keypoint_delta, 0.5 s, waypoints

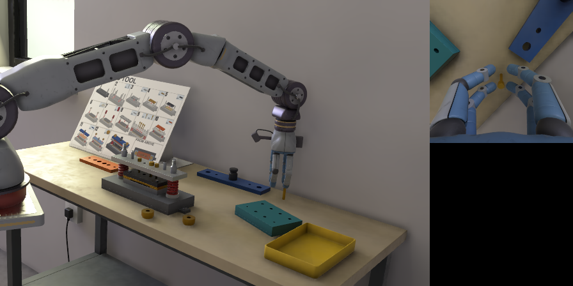R 218 454 1386, 0 100 0, 5 0 100, 18, tips 19 -17 146, 18 18 147, -18 16 147, -18 -18 146. Camera 1308, 2 25 97, 100 -8 0

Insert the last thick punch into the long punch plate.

R500504500501501518499501482t500510500i500491500m500496499r500501500
